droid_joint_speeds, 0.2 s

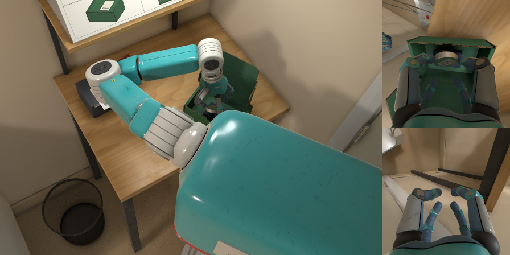R joints 0 28 -47 111 31 -43 28, 306 -56 782, 35 65 -67, 85 9 52, 28, tips 0 -21 123, 21 0 123, 0 21 123, -21 0 123. L joints 28 62 -30 131 74 -94 10, 335 272 969, 3 -18 -98, -64 75 -16, 55, tips 0 36 123, 37 0 123, 0 -32 123, -32 0 123. Torso joints 524. Base. Camera -366 101 2031, 47 16 -87, 42 -91 6

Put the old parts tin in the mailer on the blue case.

[0.00, 0.00, 0.00, 0.00, -0.01, 0.00, 0.00, 0.78, 0.000, 0.000, 0.000, 0.000, 0.000, 0.000, 0.000, 0.000, 0.000, 0.000, 0.000, 0.000, 0.06, -0.06, -0.04, -0.04, -0.16, 0.05, 0.01, 0.58, 0.000, 0.000, 0.000, 0.005, 0.000, 0.004, 0.000, -0.007, 0.000, -0.007, 0.000, 0.000, 0.000, 0.000, 0.000, 0.00]
